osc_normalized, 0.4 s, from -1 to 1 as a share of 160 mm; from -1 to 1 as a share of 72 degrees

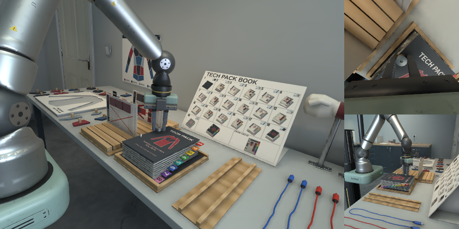R 451 -50 83, 0 0 -100, 74 -67 0, 25. Camera 12 -493 349, 71 62 -33, 68 -73 8

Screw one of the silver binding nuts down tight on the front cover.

[0.000, 0.000, 0.000, 0.000, 0.000, -0.003, 0.28]
